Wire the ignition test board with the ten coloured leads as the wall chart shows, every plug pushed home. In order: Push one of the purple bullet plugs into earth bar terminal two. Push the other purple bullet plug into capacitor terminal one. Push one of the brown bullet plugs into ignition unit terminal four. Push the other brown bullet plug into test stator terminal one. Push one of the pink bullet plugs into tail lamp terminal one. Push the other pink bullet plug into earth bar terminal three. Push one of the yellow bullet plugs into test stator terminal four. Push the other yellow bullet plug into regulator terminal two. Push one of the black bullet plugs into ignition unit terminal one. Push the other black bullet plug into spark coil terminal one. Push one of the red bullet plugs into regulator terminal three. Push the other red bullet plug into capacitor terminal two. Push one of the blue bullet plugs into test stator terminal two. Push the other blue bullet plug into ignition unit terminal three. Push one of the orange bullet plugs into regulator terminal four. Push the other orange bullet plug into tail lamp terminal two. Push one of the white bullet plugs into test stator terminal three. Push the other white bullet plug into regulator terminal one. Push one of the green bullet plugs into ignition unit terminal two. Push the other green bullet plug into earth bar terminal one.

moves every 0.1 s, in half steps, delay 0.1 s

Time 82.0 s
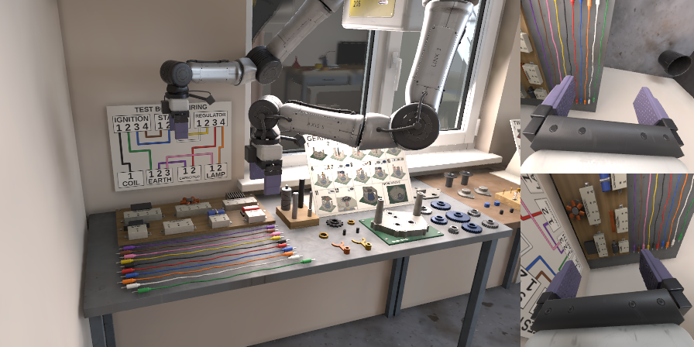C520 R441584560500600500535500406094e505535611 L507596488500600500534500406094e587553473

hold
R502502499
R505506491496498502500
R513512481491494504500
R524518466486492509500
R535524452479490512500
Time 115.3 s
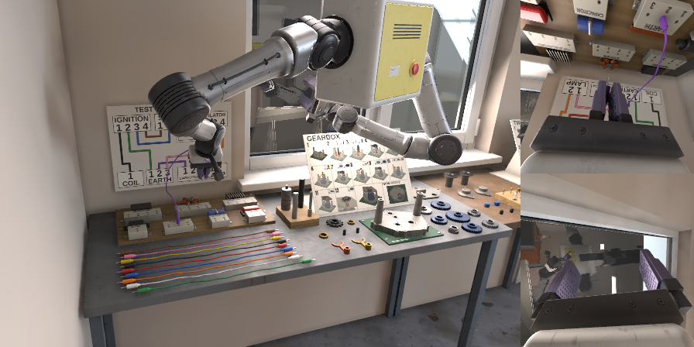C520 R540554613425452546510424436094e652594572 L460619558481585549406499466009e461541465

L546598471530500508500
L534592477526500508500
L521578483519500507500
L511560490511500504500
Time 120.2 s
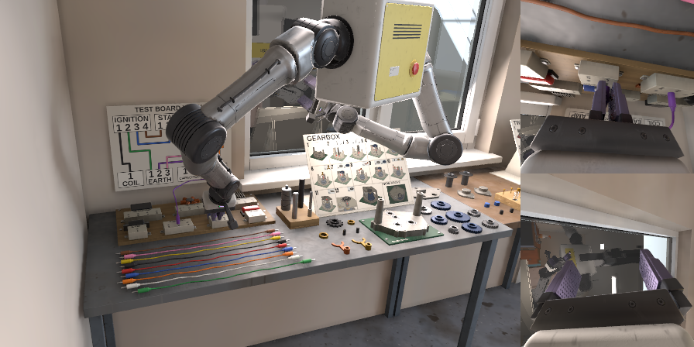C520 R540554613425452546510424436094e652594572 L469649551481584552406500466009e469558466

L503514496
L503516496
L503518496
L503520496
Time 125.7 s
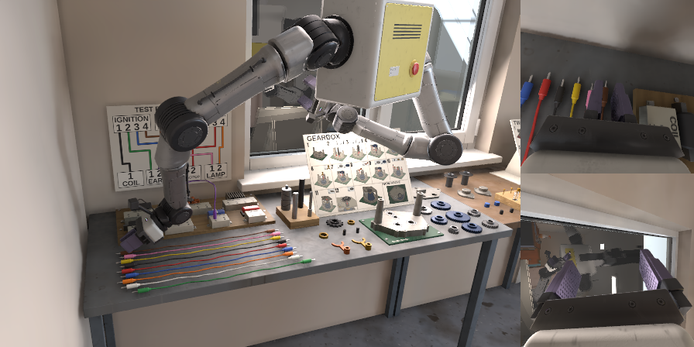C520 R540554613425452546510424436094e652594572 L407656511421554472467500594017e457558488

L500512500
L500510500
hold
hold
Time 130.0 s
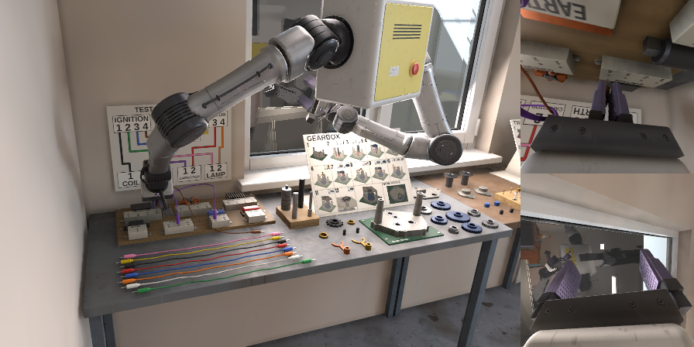C520 R540554613425452546510424436094e652594572 L419645563481583552406500466009e457555483

hold
hold
hold
hold
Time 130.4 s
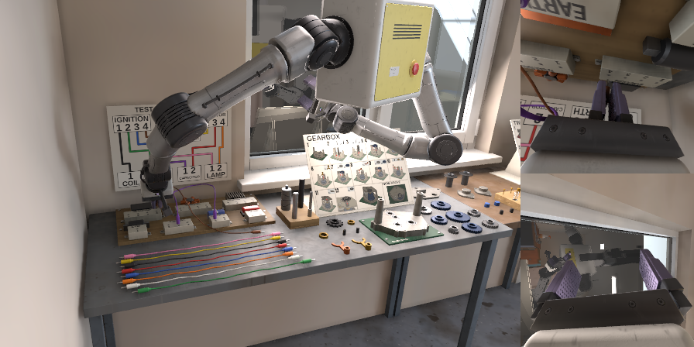C520 R540554613425452546510424436094e652594572 L419645563481583552406500466009e457555483

hold
L499504498
L499510498
L500512500
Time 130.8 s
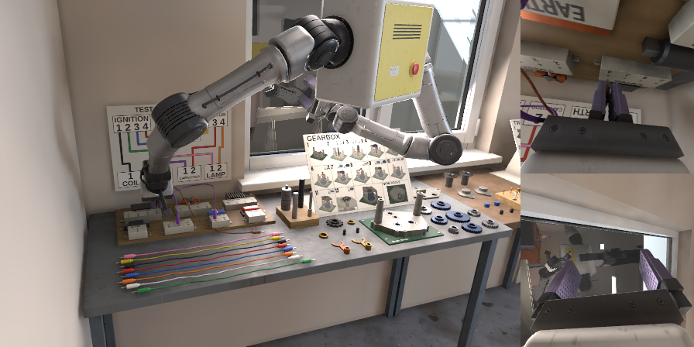C520 R540554613425452546510424436094e652594572 L419645562481583552406500466009e457555483

L500512500
L500510500
L500508500
hold
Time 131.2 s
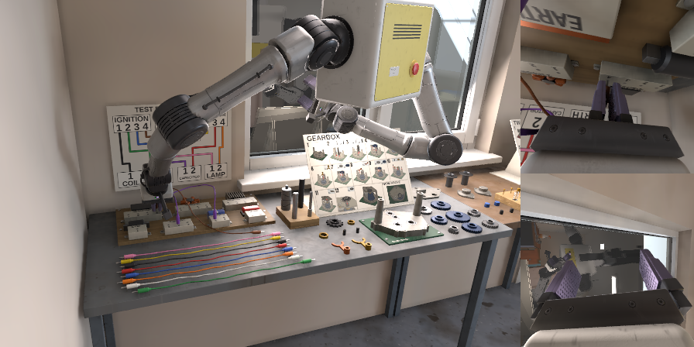C520 R540554613425452546510424436094e652594572 L419648562482583552406500466009e458556484

L500504500500498500500
hold
hold
hold
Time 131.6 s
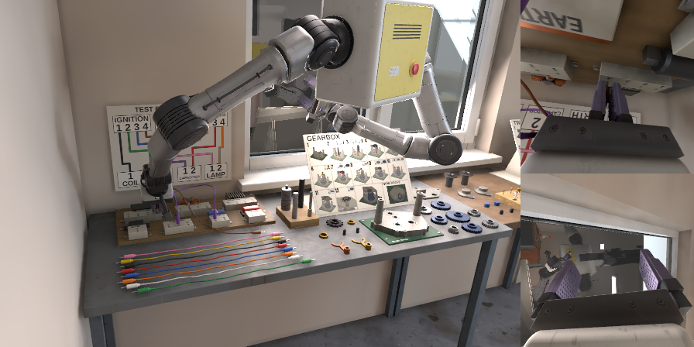C520 R540554613425452546510424436094e652594572 L419648562481583552406500465009e458556484

L502508499
L502512499
L502516499
L504516498
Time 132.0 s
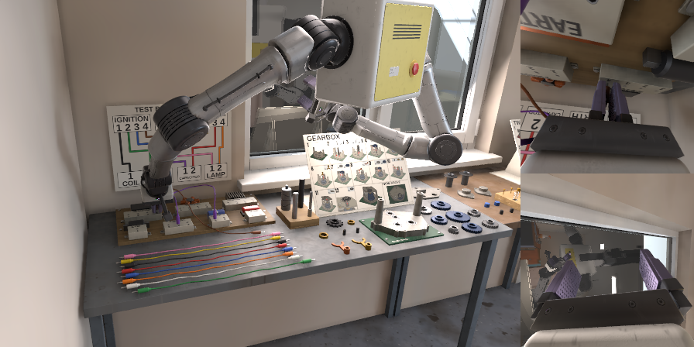C520 R540554613425452546510424436094e652594572 L419649562481583552406500465009e458557484

L504520498
L504522498
hold
hold
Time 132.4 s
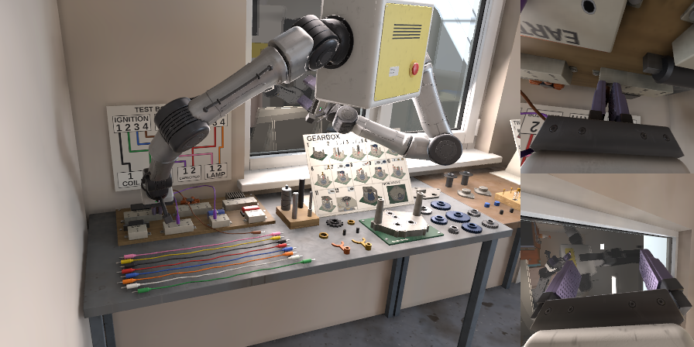C520 R540554613425452546510424436094e652594572 L419650562481583553406500465009e458558485

L502506499
L500500500497500499510
L500500500498500501508
hold
hold
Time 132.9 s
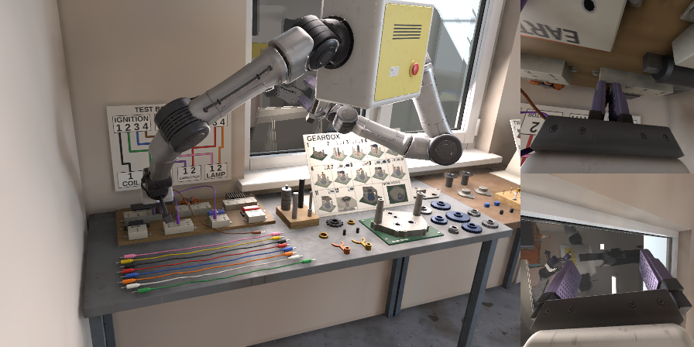C520 R540554613425452546510424436094e652594572 L419650562481583552406500465014e458558485

hold
hold
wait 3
L502480495499498498500
L506460490496496497505
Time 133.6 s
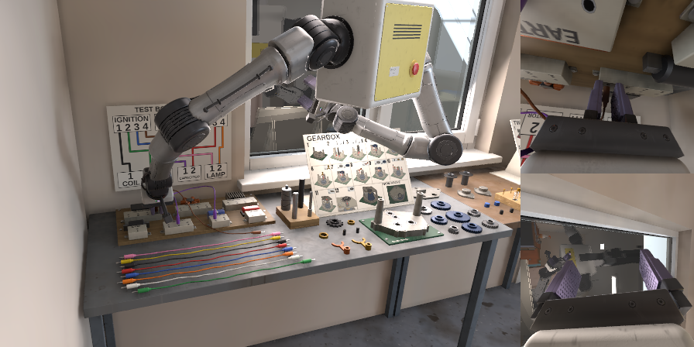C520 R540554613425452546510424436094e652594572 L419650562480583552406500465017e458558485

L513436485488490494500
L523422483483482493500
L533420482477472489500
L543428479470466483500
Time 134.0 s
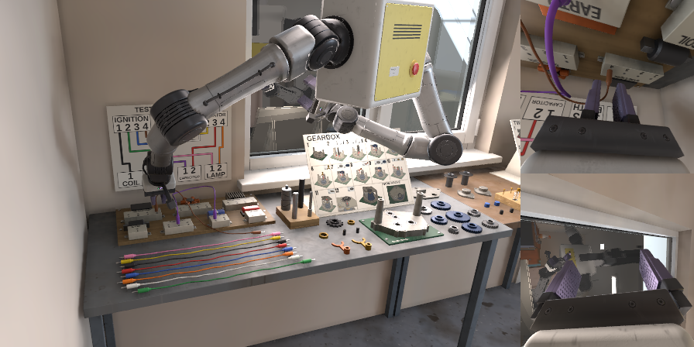C520 R540554613425452546510424436094e652594572 L422638560480587545409500458022e458551478

L554448479468462480500
L560470478469462477500
L568490476469460473500
L573498476473460471500e495502513
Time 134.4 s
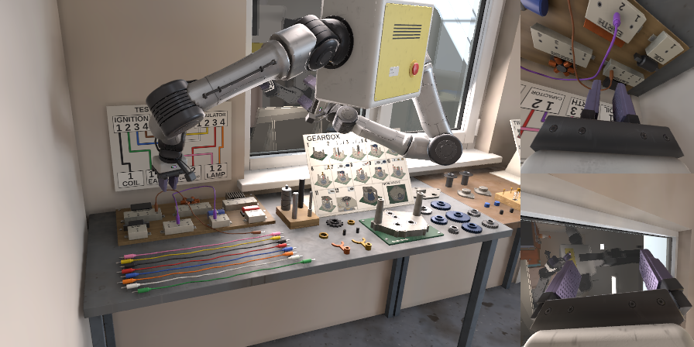C520 R540554613425452546510424436094e652594572 L432627555484597520423500436022e457546474

L576500477474460468500
L576500477476460467500
L576500479479462466500
L575500480481462465500
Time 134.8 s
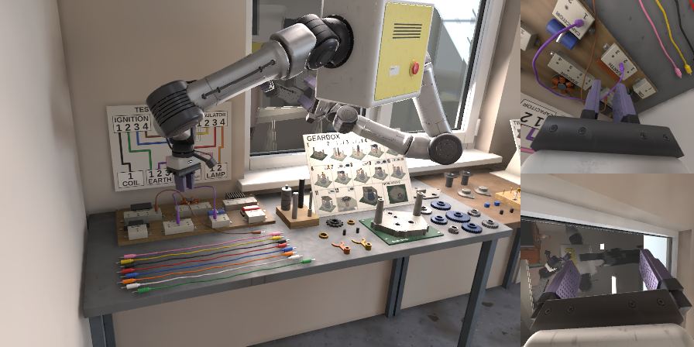C520 R540554613425452546510424436094e652594572 L448626550502600499445500416022e457547476

L573504481482460462500
L571508482486460460500
L567518483490462460500
L564524485493462461500
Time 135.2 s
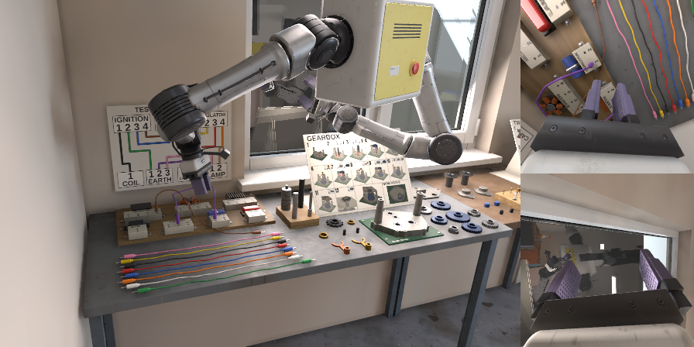C520 R540554613425452546510424436094e652594572 L463627546530595491471500404022e458549476

L563532488494460461500
L560534491497460461500
L558538492502460462500
L556540491503462461500
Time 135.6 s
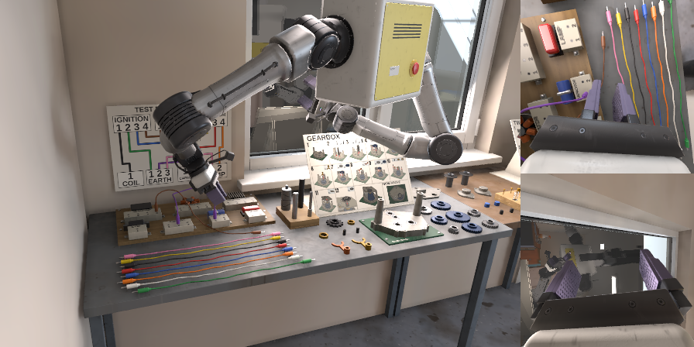C520 R540554613425452546510424436094e652594572 L476633543557582500500500400022e461553474

L549548492504462463500
L542554495508464465500
L534554497509470472500
L523550498508476479500
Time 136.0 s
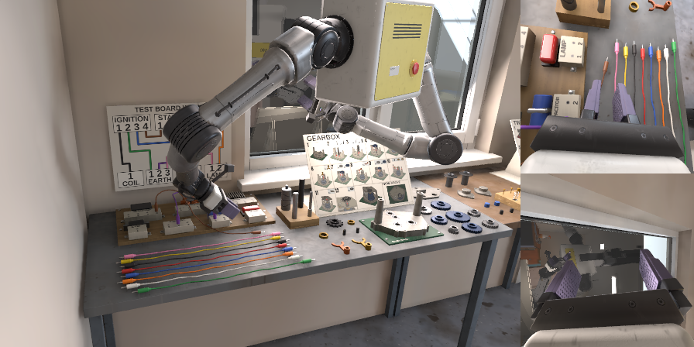C520 R540554613425452546510424436094e652594572 L487643542575563521528500404022e467561472

L511530499506486488500
L504512500
hold
hold
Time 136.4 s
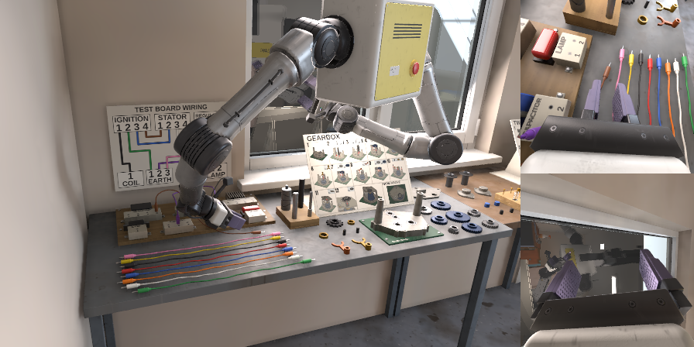C520 R540554613425452546510424436094e652594572 L490650542578554532538500408022e472567472

L519504507503510501497
L540510514505520502500e497514521
L555514522506528504500
L557516522506528504500
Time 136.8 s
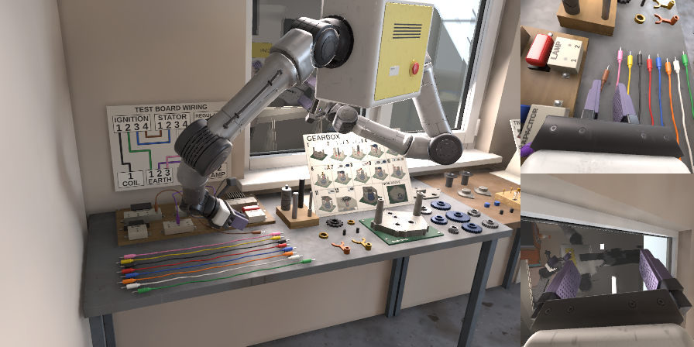C520 R540554613425452546510424436094e652594572 L494651543579554528532502405022e472568474

L543520515505522502500
L528522507504514500500
L511520504
L503516501
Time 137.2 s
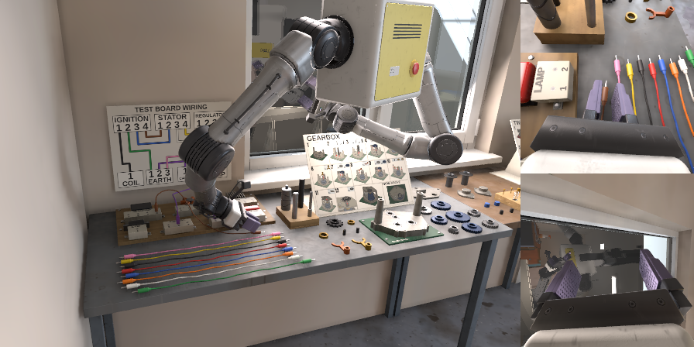C520 R540554613425452546510424436094e652594572 L503655546582554517516507402019e473573480

L500514500
L500510500
hold
hold
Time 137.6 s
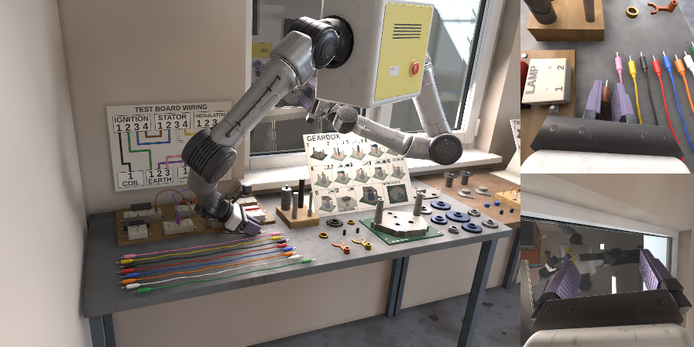C520 R540554613425452546510424436094e652594572 L504658547582554517516507401019e474575481

L499502498498500501481
hold
L499502498500500500500
hold
hold
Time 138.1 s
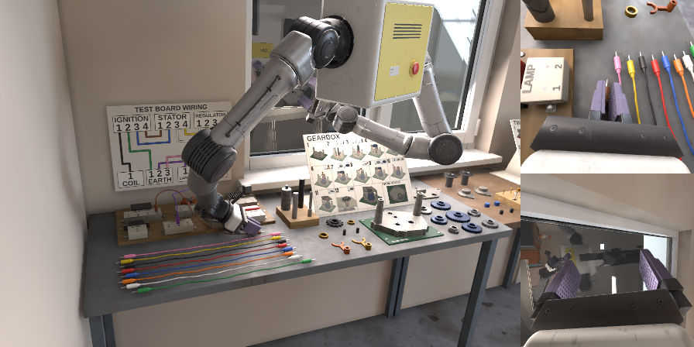C520 R540554613425452546510424436094e652594572 L504658546582554517516506401010e474575481

hold
hold
hold
L495480504499504503500
L490458507499508507500
